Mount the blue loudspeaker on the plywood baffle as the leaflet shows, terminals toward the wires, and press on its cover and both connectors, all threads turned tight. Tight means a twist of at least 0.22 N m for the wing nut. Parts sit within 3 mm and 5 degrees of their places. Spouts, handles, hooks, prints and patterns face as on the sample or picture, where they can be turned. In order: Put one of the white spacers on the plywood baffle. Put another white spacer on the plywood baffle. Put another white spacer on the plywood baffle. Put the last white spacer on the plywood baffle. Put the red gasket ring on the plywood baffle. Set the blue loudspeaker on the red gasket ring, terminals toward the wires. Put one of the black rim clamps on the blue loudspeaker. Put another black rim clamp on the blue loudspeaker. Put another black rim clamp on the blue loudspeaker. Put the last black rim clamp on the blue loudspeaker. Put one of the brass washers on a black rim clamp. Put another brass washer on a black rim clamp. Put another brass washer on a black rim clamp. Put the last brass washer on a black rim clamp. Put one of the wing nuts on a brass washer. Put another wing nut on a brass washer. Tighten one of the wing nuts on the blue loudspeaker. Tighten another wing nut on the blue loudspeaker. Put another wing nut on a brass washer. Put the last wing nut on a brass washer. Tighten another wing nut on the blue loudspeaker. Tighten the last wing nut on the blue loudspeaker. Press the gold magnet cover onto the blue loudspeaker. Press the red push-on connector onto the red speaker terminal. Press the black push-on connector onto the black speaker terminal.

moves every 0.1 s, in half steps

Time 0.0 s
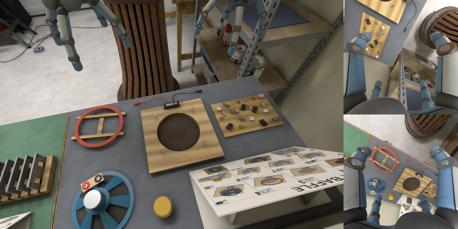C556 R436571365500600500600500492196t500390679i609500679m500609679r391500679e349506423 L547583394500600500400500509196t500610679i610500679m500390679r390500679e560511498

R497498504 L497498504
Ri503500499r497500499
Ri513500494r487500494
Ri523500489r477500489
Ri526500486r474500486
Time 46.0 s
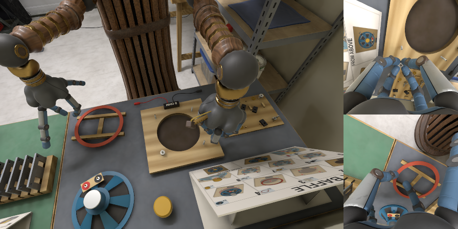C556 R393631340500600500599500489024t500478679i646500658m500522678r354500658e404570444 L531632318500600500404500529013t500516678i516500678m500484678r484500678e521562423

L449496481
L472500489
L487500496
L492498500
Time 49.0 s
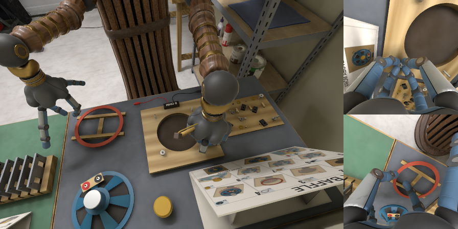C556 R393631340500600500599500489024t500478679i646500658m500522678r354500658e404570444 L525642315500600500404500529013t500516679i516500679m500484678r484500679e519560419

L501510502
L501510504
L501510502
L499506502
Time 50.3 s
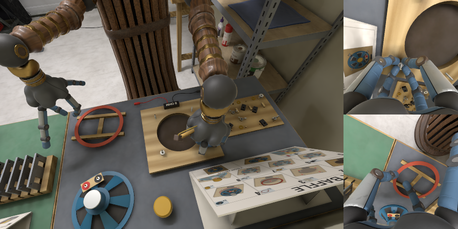C556 R393631340500600500599500489024t500478679i646500658m500522678r354500658e404570444 L525645315500600500404500529016t500517679i518500679m500482679r482500679e519560418

Lt500505500i504500500m500496500r495500500
Lt500505500m500497500
L501498502t500504500i503500500m500499500
Lt500503500r499500500
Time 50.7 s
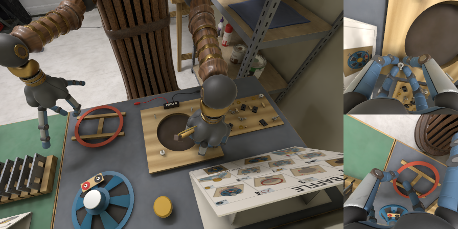C556 R393631340500600500599500489024t500478679i646500658m500522678r354500658e404570444 L525645315500600500404500529024t500523679i521500679m500479679r478500679e519560418

L501496502t500501500
L501484502t500499500
L503466503m500499500
L512446510
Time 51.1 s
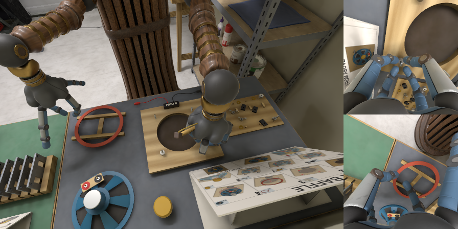C556 R393631340500600500599500489024t500478679i646500658m500522678r354500658e404570444 L525640315500600500404500529024t500522679i522500679m500479679r478500679e519560419

L525434522500502500500
L548438542500504500500
L570450559502506501500
L573464562502508501500
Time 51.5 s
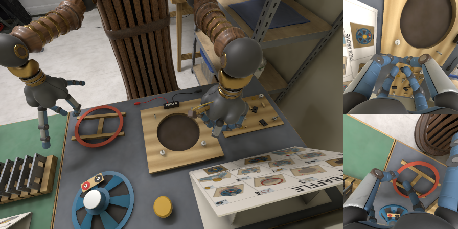C556 R393631340500600500599500489024t500478679i646500658m500522678r354500658e404570444 L537627325500600499405500532024t500522679i522500679m500478679r478500679e522564427

L565474555502506501500
L545484539502504499500
L527490523
L517494513500502500500
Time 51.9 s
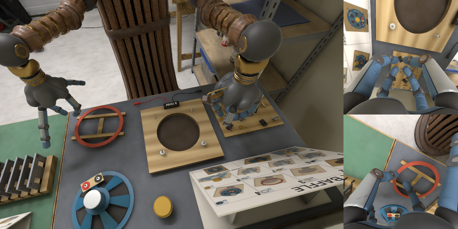C556 R393631340500600500599500489024t500478679i646500658m500522678r354500658e404570444 L545624332500600500406500535024t500522679i522500679m500478679r478500679e524566433

L510496507500502500500
L505498506
hold
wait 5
Lt500504502i505500502m500496502r495500502
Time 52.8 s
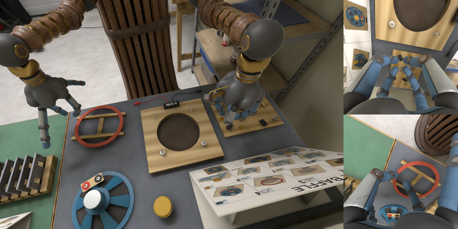C556 R393631340500600500599500489024t500478679i646500658m500522678r354500658e404570444 L546624333500600500407500536024t500522679i522500679m500478679r478500679e524566434

Lt500523507i531500509m500477507r469500509
Lt500554508i570500506m500446508r430500506
Lt500566502i598500489m500426500r402500489
Lt500559494i592500472m500435493r408500472
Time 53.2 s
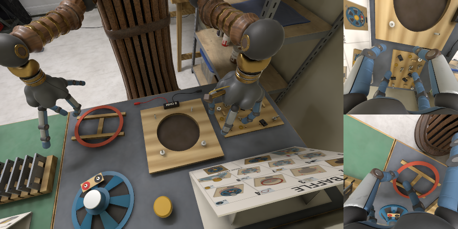C556 R393631340500600500599500489024t500478679i646500658m500522678r354500658e404570444 L546624333500600500407500536122t500572687i586500687m500430688r414500687e524566434

Lt500539491m500460491
Lr475500483
Li509500492r490500491
Li504500496r495500496
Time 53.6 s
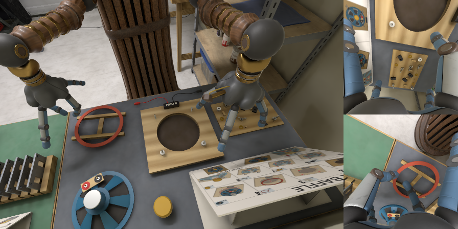C556 R393631340500600500599500489024t500478679i646500658m500522678r354500658e404570444 L546624333500600500407500536196t500611679i643500660m500391679r358500660e524566434

L501498502t500495501i503500497m500502500
L511498512t500483500m500508500
L525496522500502500500t500486500m500512500
L541496537500504500500t500491500m500511500
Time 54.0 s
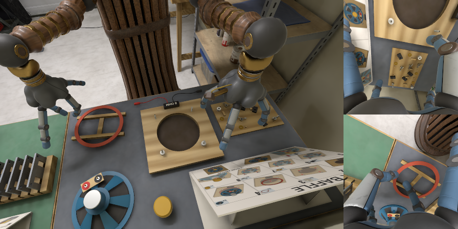C556 R393631340500600500599500489024t500478679i646500658m500522678r354500658e404570444 L549624335500600500407500536178t500597679i646500658m500399679r354500657e524567435

L558496551500506500500t500495500m500511500
L568498558500508500500t500496500m500511500
L575500562500508500500t500495500m500511500
L575500562500508500500t500494500m500511500
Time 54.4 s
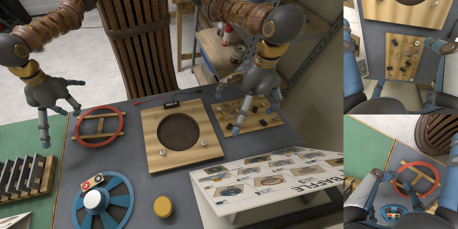C556 R393631340500600500599500489024t500478679i646500658m500522678r354500658e404570444 L563623347500600499409500542159t500591679i646500657m500413679r354500658e526569443

L573502564502508501500t500493500m500512500
L571504561502506499500t500492500m500512500
L568506558501506498500t500492500m500512500
L565506555501506498500t500492500m500512500
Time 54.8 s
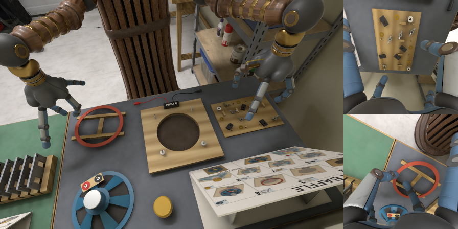C556 R393631340500600500599500489024t500478679i646500658m500522678r354500658e404570444 L579624360499600500412500547136t500582679i646500657m500427679r354500658e527570449

L560508552501506498500t500492500m500512500
L551510545500504500500t500492500m500512500
L543510538500504500500t500492500m500512500
L533510529t500490500m500512500
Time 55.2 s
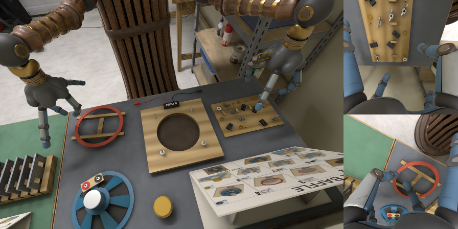C556 R393631340500600500599500489024t500478679i646500658m500522678r354500658e404570444 L591627370499600499414499551111t500572679i646500657m500441679r354500658e529570452

L525510522501502498500t500488500m500512500
L516508517t500488500m500513500
L509508511t500488500m500513500
L506506506t500487500m500513500
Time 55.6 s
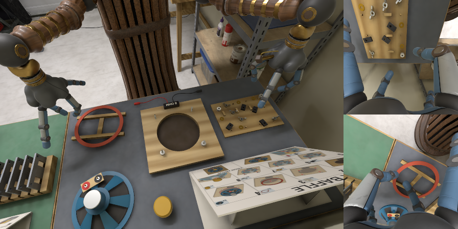C556 R393631340500600500599500489024t500478679i646500658m500522678r354500658e404570444 L595629373500600500414500552082t500557679i646500657m500456679r354500658e529570453

L505504506500502500500t500487500m500513500
L503502505t500487500m500513500
Lt500487500m500513500
Lt500487499m500507499
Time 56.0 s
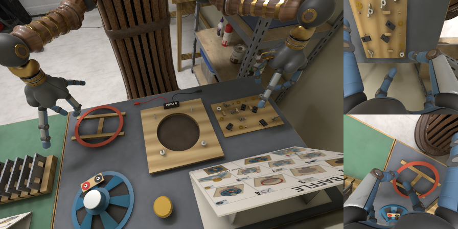C556 R393631340500600500599500489024t500478679i646500658m500522678r354500658e404570444 L596630374499600500415500552050t500540679i646500657m500471680r354500658e529570453

Lt500487499m500507499
Lt500488500
Lt500496500m500503499
Lt500490494i496500503m500520490r502500502
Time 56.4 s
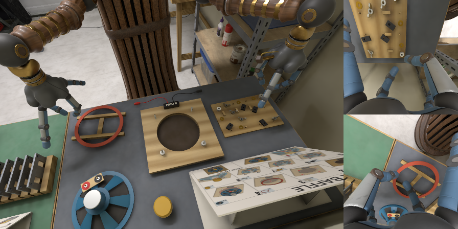C556 R393631340500600500599500489024t500478679i646500658m500522678r354500658e404570444 L596630374500600500415500552029t500526679i646500657m500477679r354500658e529570453

Lt500497500i500499500m500501500r500500499
Lt500493497i499500501m500509495r501500501
Lt500483491i496500504m500520486r503500502
Lt500501502i501500499m500493503r497500497
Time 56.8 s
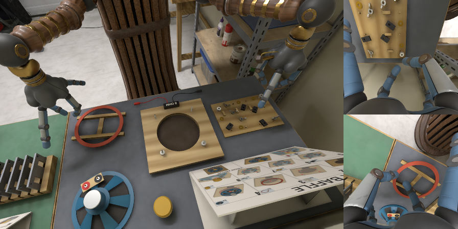C556 R393631340500600500599500489024t500478679i646500658m500522678r354500658e404570444 L596630374500600500415500552005t500516674i644500659m500491671r357500661e529570453

L499512502t500501501i499500500m500499501r498500498
L499530504t500511507i503500497m500483510r496500497
L498546506t500504503
L498554506
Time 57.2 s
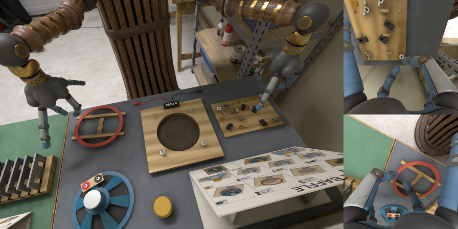C556 R393631340500600500599500489024t500478679i646500658m500522678r354500658e404570444 L596636374499600500415499552021t500521678i645500658m500481678r354500657e529570453

L498550506t500499499i501500499
L499540504t500500499m500499500
L499532504t500501500
L499526502t500501501
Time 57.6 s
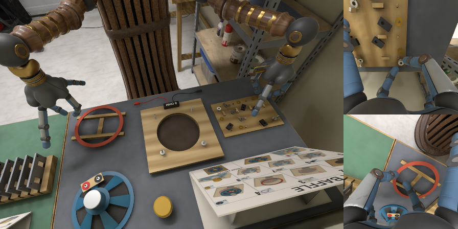C556 R393631340500600500599500489024t500478679i646500658m500522678r354500658e404570444 L596646375499600500415499552024t500521678i646500657m500478679r354500657e529571454

L499516502
hold
L499500502
Lt500496500m500504500
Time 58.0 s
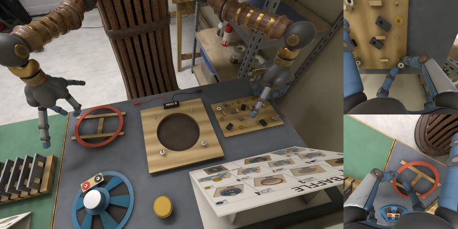C556 R393631340500600500599500489024t500478679i646500658m500522678r354500658e404570444 L596648375499600500415500552024t500522679i646500657m500479679r354500657e529571454

Lt500495500
Lt500495500m500505500
Lt500499500m500501500
Lt500497498i498500502m500505497r502500501
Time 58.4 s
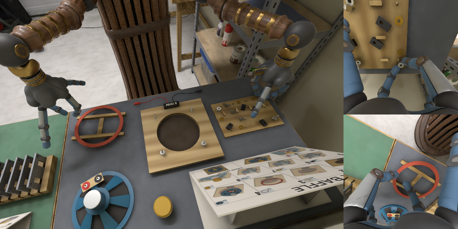C556 R393631340500600500599500489024t500478679i646500658m500522678r354500658e404570444 L596648375500600500415500552016t500517679i646500657m500482679r354500657e529571454

Lt500494496i495500504m500509495r506500505
Li492500506m500510495r508500506
Li492500506m500507497r508500506
Lt500498499i492500506m500503498r508500506
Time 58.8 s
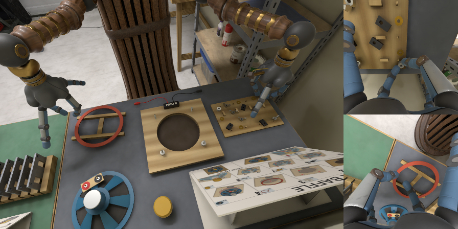C556 R393631340500600500599500489024t500478679i646500658m500522678r354500658e404570444 L596649375500600500415500552013t500516678i638500664m500484678r363500664e529571454

Lt500499500m500502499r508500506
Li495500504r507500505
L498492501i496500503
L494474500t500498499i496500503
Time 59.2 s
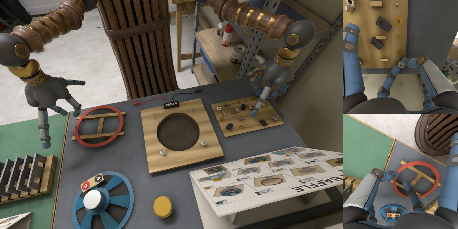C556 R393631340500600500599500489024t500478679i646500658m500522678r354500658e404570444 L596647375500600500415500552015t500517679i632500668m500483678r370500670e529571454

L480462496
L449464489
L418470481t500497499m501505498
L395474474t500496498i498500501m501506497r502500501
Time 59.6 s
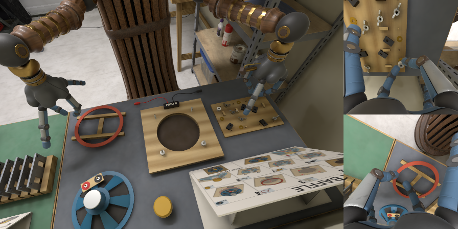C556 R393631340500600500599500489024t500478679i646500658m500522678r354500658e404570444 L582640371500600500415500552014t500517678i630500670m500483678r370500670e525571458

L381476472i496500503m501507497r504500502
L380476470t500495497i493500504m500507496r507500504
L380478470t500494497i492500504m500508496r508500504
L380480470i494500503m500509496r508500504
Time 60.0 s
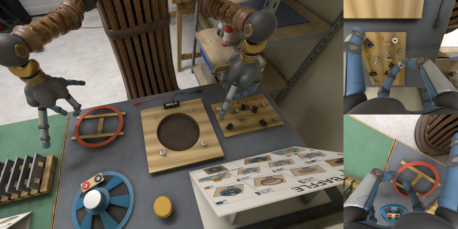C556 R393631340500600500599500489024t500478679i646500658m500522678r354500658e404570444 L555635364501600500415501552013t500516678i622500674m500484678r378500674e521572462

L380482470i494500503r506500503
L380484470i495500502r504500502
L380486470
L379490472
